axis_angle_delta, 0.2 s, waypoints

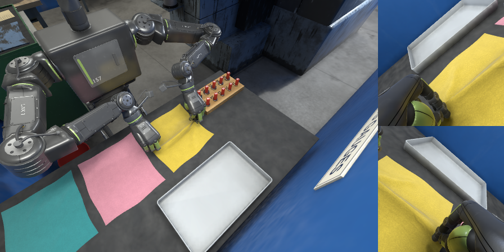R 379 3 38, 0 4 -100, 100 9 0, 0, tips 11 52 121, 21 46 124, 4 59 125, -13 51 122, -28 52 110. L 382 202 37, 0 -4 -100, -100 9 0, 0, tips 11 -49 118, 20 -41 122, 4 -62 123, -13 -49 122, -28 -51 109. Base. Camera 755 -117 705, -44 35 -83, 64 77 -1

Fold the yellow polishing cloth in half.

right position: 0.0 0.0 -0.3; thumb: 0.3 -0.5 0.1; index: 0.1 0.2 0.1; middle: 0.0 0.0 0.1; ring: 0.0 0.0 0.0; little: 0.0 0.0 0.0
left position: 0.0 0.0 -0.2; rotation: 0.80 -0.61 0.00 0.4; thumb: 0.7 -1.2 -0.6; index: -0.2 1.1 -0.6; middle: 0.0 0.3 -0.1; ring: 0.0 -0.1 -0.1; little: 0.0 -0.1 0.0
base: 0.0 0.0 0.0
